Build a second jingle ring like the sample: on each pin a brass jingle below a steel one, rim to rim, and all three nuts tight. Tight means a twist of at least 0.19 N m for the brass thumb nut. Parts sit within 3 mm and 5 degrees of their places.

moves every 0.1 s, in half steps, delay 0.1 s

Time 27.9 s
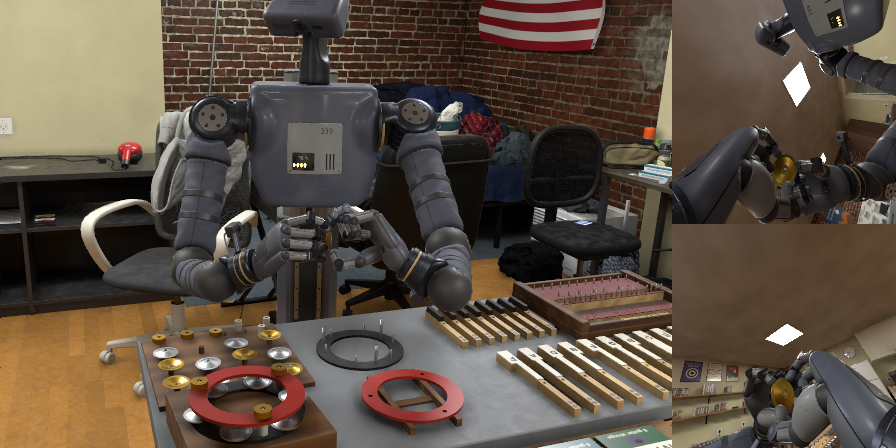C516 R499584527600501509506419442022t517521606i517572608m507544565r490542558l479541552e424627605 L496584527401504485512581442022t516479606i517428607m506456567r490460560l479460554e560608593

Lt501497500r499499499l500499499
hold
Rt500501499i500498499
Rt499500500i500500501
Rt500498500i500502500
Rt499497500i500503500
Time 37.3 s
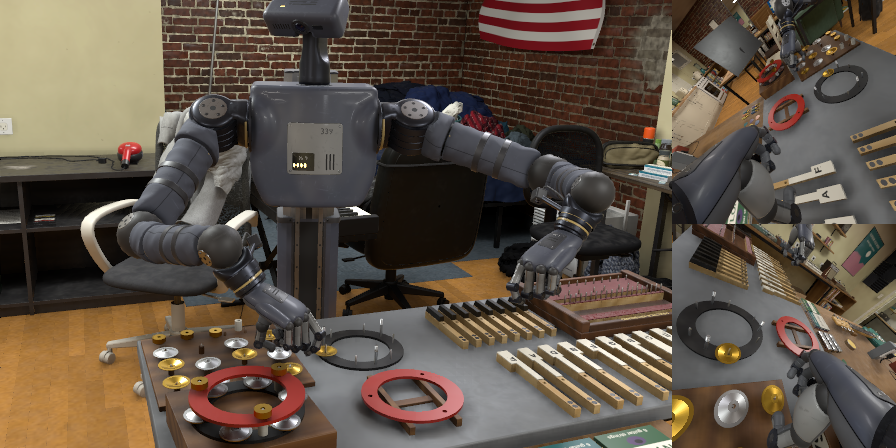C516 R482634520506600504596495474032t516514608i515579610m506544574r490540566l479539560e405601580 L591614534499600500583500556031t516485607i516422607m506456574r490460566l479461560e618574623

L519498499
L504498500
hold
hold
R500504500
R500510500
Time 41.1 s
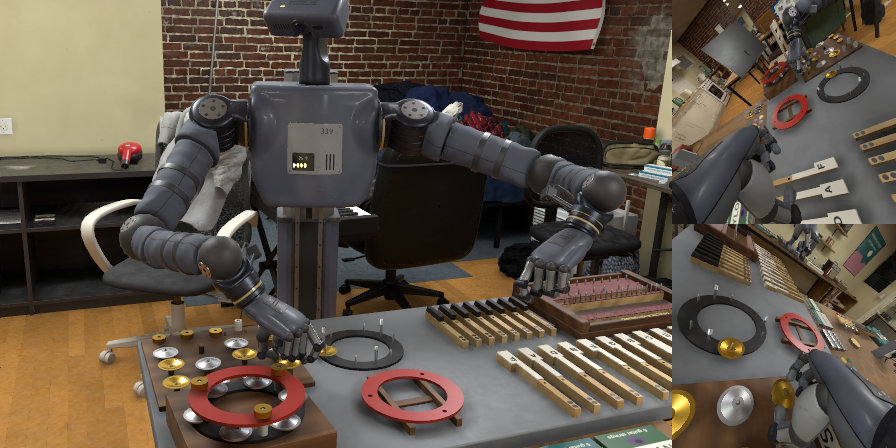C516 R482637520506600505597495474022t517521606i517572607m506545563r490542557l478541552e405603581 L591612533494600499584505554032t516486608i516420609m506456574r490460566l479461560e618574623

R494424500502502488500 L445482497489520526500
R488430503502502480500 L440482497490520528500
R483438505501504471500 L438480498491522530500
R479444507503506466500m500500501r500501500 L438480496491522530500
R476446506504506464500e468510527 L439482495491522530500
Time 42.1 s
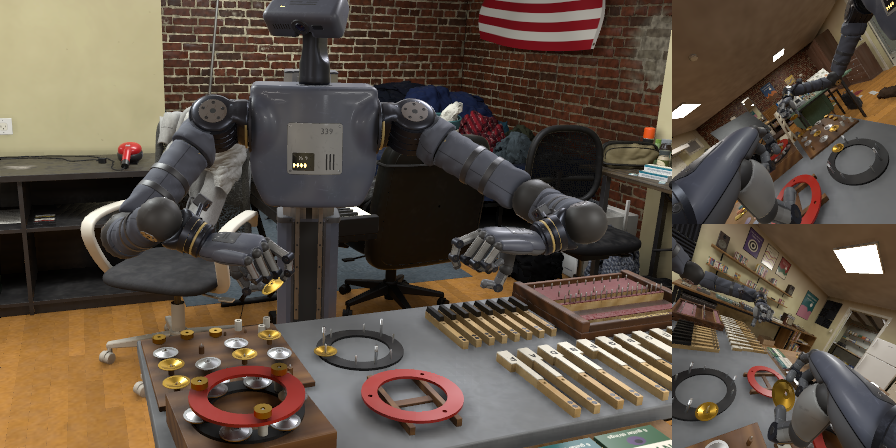C516 R475602522559580505577446466022t517521606i517572607m506545564r490542557l478541552e394605590 L554601531440580493579561511032t516486608i516420609m506456574r490460566l479461560e606588611

R502464506503500462500 L446478496481514527500
R509468505504500464500 L449476498479514528500
R513468505504500464500 L449474498480514530500
R513468505503500462500 L449474498479512528500
R513470505503500462500 L448474496479512528500
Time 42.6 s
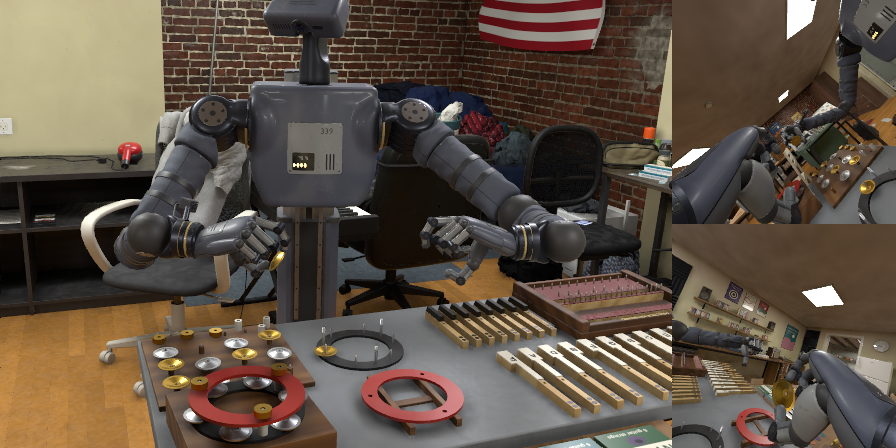C516 R478592524582557507556425464022t517521606i517572607m506545564r490542557l478541552e398612594 L541594530422561490562578491032t516486608i516420609m506456574r490460566l479461560e599593607

R514472507504500464500 L449474498479512528500
R520476507507500465500 L448474496479512528500
R530480505509502466500 L448476496477512529500
R543488504515502468500 L446480496477512529500e436526471
R552496506519502468500e553528523 L444484495477510527500e434522471
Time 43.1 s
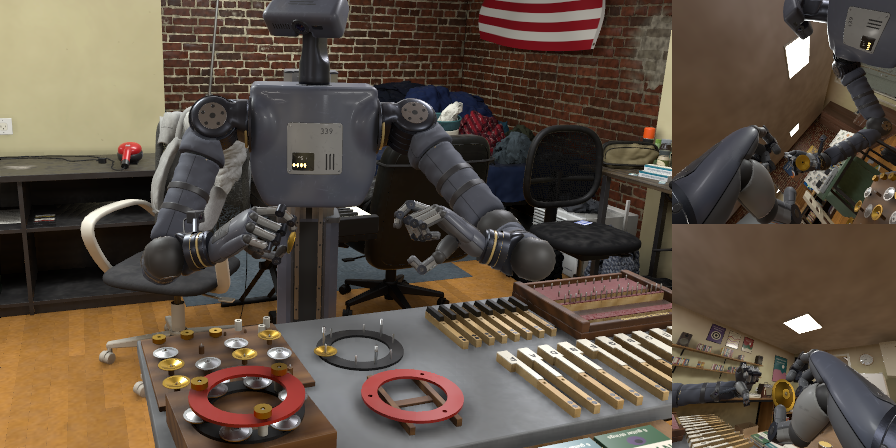C516 R484585525596526509527413458022t517521606i517572607m506545564r490542557l478541552e410620599 L526586529407536490537587468032t516486608i516420609m506456574r490460566l479461560e587600600

R557502506523502471500e540522522 L439492495477508527500e437518474
R555504507522504475500e537518521 L438498496477506527500e439514478
R544504506516504482500e536514518 L439502495477504527500
R528502504510502487500 L444502495480502524500
R513500501506500493500 L457502496484502518500
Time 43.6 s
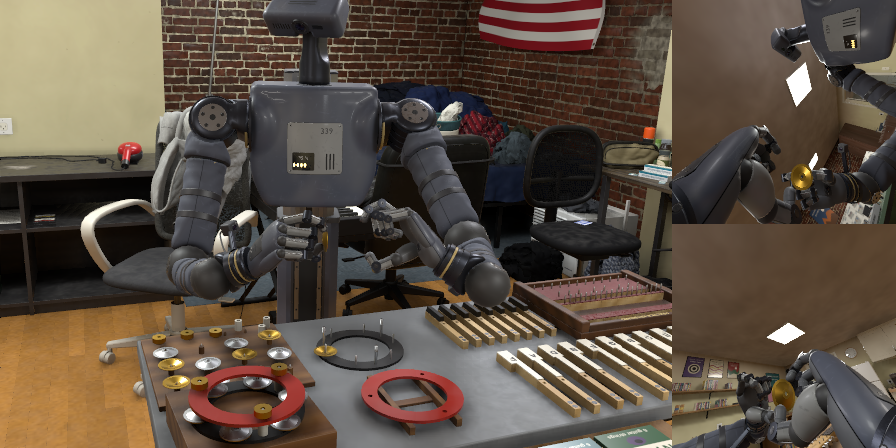C516 R498584527600501509506419442022t517521606i517572607m506545564r490542557l478541552e423626605 L508584528401506491510583446032t516486608i516420609m506456574r490460566l479461560e566605592

L471502499489502511500
L487500499496500506500
L496500500499500503500
hold
hold
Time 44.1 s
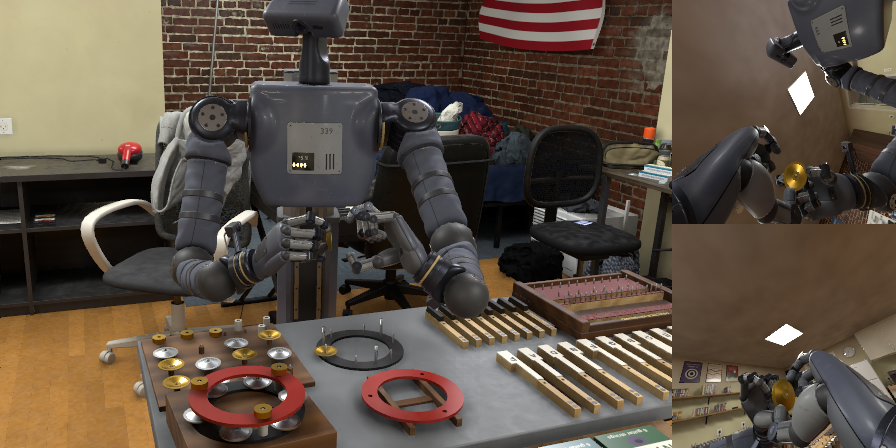C516 R499584527600500509506419441022t517521606i517572607m506545564r490542557l478541552e424627605 L504584527400499491505581441032t516486608i516420609m506456574r490460566l479461560e562605591

L496502500499498498500
L489502500501496497500
L482502499501494497500
L475500497500492496500
L471500497500490496500
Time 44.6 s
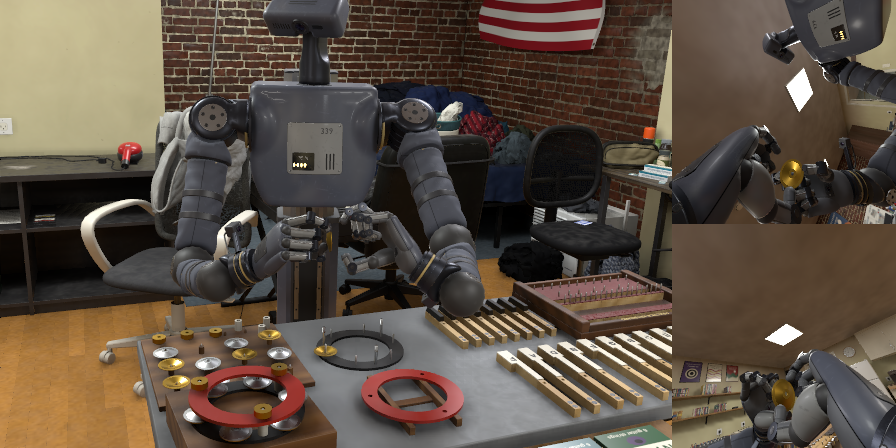C516 R499584527600500509506419441022t517521606i517572607m506545564r490542557l478541552e424627605 L501584527401501488508581442032t516486608i516420609m506456574r490460566l479461560e561606591

L472502496
L480502498499496498500
L488500497
L496500500
hold
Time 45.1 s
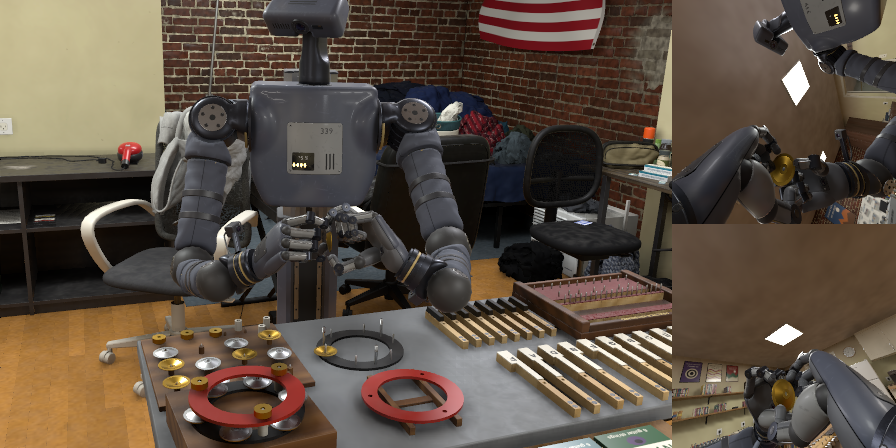C516 R499584527600500509506419441022t517521606i517572607m506545564r490542557l478541552e424627605 L495584526401504483513581442032t516486608i516420609m506456574r490460566l479461560e560608592

hold
hold
L497498499
hold
L498498501
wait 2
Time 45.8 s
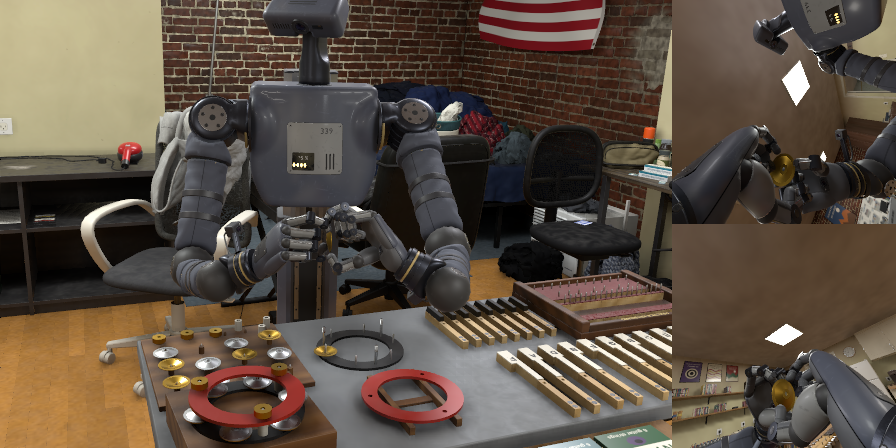C516 R499584527600500509506419441022t517521606i517572607m506545564r490542557l478541552e424627605 L495584526401504483513581442032t516486608i516420609m506456574r490460566l479461560e559608592

L500500500
Lt500496499i500505499
Lt500495498
hold
Lt501496499i501505500
Lt501496500i501505500
Lt500501500i500501499
Lt499498499i500502498m500500498r500500499l500500499
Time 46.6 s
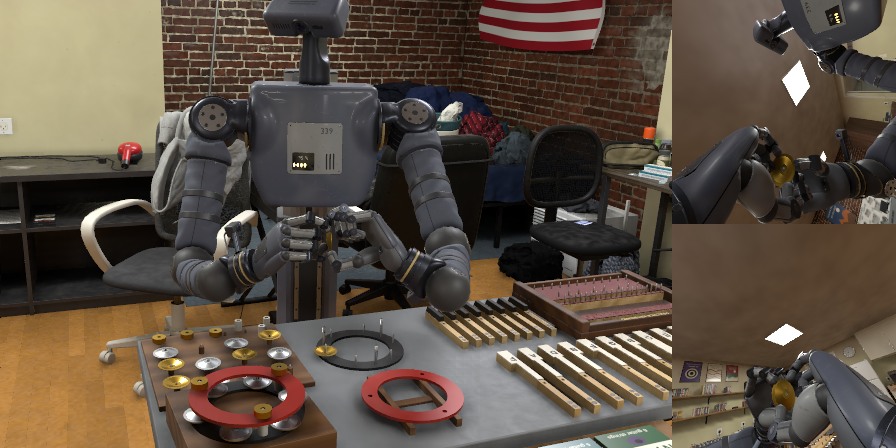C516 R499584527600500509506419441022t517521606i517572607m506545564r490542557l478541552e424627605 L495584526401504483513581442024t517481607i517426608m506456574r490460566l479461560e559608592

Li500503498m500500497r500500497l500500497
Lt500497499m500500497
L503500501m500500497r500500497l501500497
L504500500m500500497r500500497l501499498
L505500502m500500497l501499498
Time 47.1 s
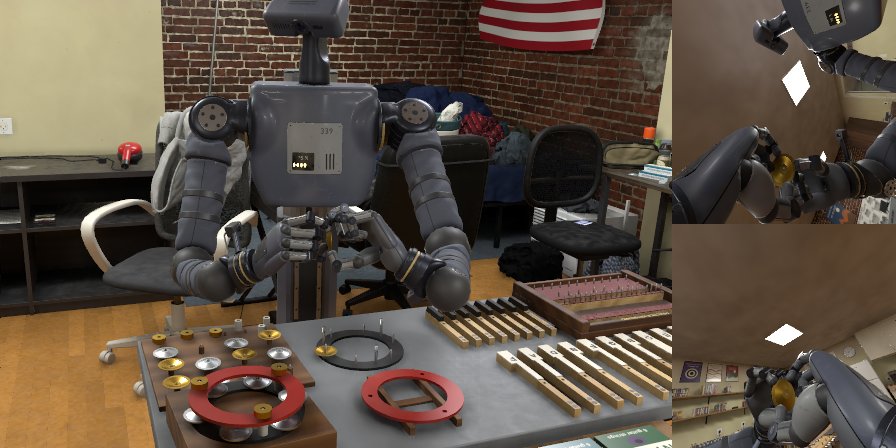C516 R499584527600500509506419441022t516521606i517572607m506545564r490542557l478541552e424627605 L495584526401504483513581442023t516480606i516426607m506456570r490460562l479461556e559608592

L505500502t500498500m500500497r500499497l500500498
L503500501t500497500i500504500m500500497l500500498
Ll500499498
Lr500499499
Lt500497499m500499499
Rt500503499 Li501504499
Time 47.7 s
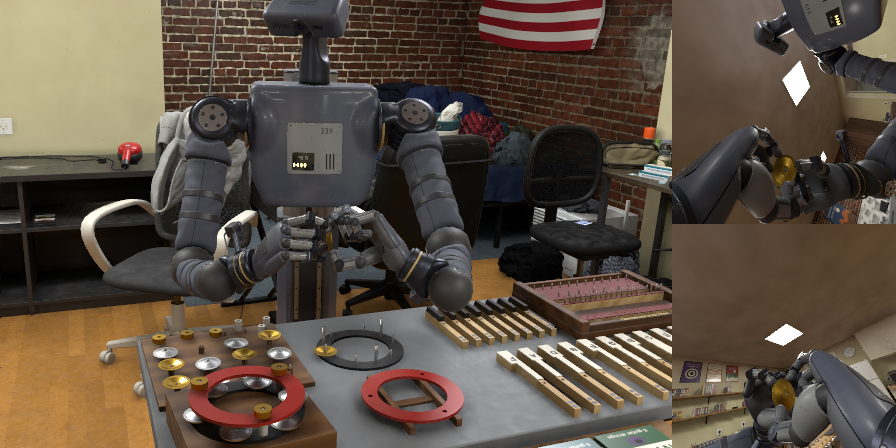C516 R499584527600500509506419441022t516521606i517572607m506545564r490542557l478541552e424627605 L496584526401504483513581442022t516479606i517428608m506456565r490458558l479459553e560608593

Rt500501500i500499500
Rt500499500i500501500
Rt500498500i500502500
Rt499496500i499504500
Rt499495501i499505500
Rt499494503i499506503m500499504r500499504l500499503
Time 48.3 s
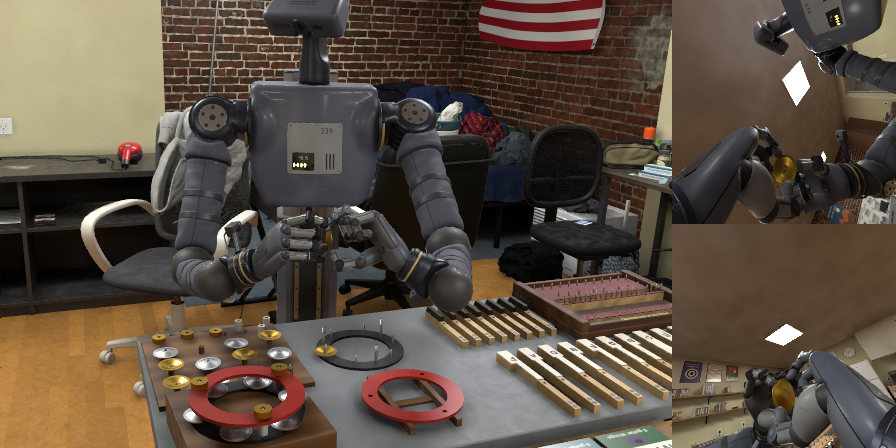C516 R499584527600500509506419441028t516517607i516576608m506545564r490542557l478541552e424627605 L496584526401504483513581442022t516479606i517428608m506455565r490458558l479459553e560608593

Rm500499507l500499504
Rm500499507l500499502
Rt500499501m500500505r500500502l500500502
R498500501m500500503r500500502
R491500499m500500502 L509498501
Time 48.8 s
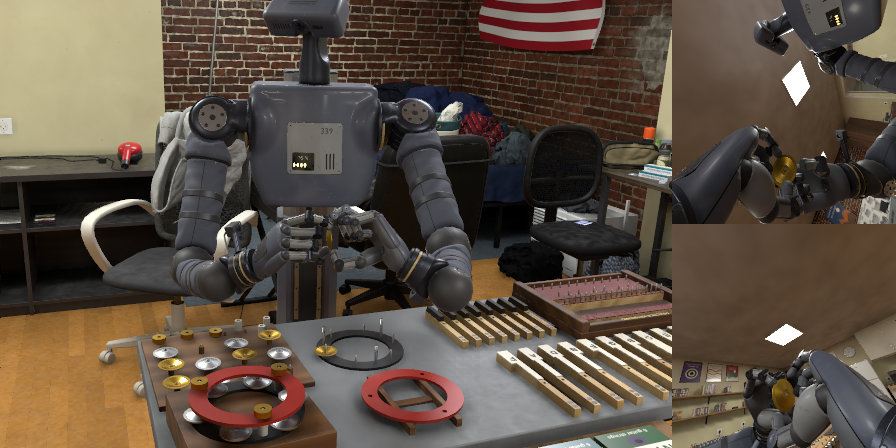C516 R499584527600500509506419441034t515513610i515580610m506544573r490541562l478540556e424627605 L496584526401504483513581442022t516479606i517428608m506455565r490458558l479459553e560608593

R480500500498500501500r500500502l500500502 L519498503502500499500
R469500498495500504500r500500502 L533498506505502496500e530496505
R460498497491498510500r500500502 L544498506507502491500
R455496495485498517500l501500501 L550494505511504485500
R455496495480498524500r500499501 L550494505517506478500
